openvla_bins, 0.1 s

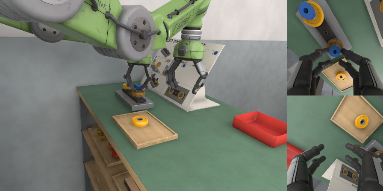R 136 -29 651, -4 94 33, -90 -18 40, 55, tips 18 -36 147, 18 35 147, -18 35 147, -18 -35 147. L -22 -37 791, -5 94 33, 99 9 -11, 28, tips 18 21 147, 18 -23 147, -18 -18 146, -18 18 146. Base. Camera 323, 5 -94 -33

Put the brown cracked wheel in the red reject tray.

128 128 128 128 128 128 112 128 128 128 128 128 128 128 128 128 128 128 128 131 128 129 131 88 114 15 128 116 121 128 144 118 128 144 118 128 112 118 128 128 128
